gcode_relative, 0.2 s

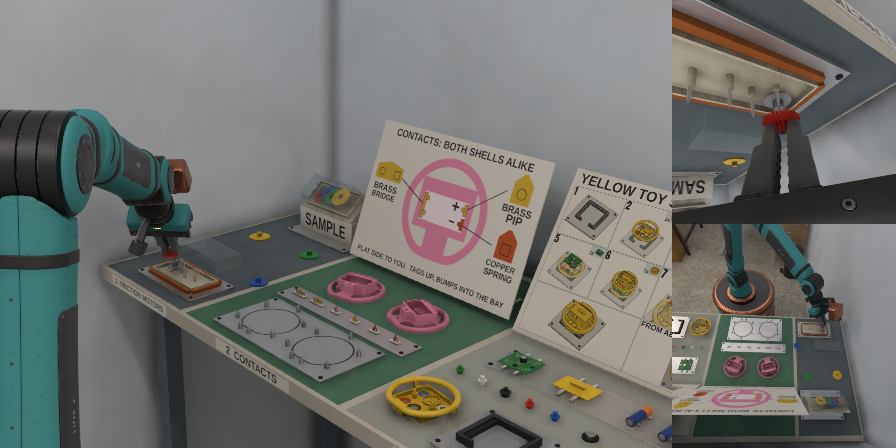R 532 645 862, 38 49 -78, -79 62 0, 8. Camera -145 -917 1513, 53 78 -34, 83 -56 1

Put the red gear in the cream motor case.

G91 G1 X0.2 Y-0.1 Z-7.1 A0.0 B0.0 C0.0 S0.0
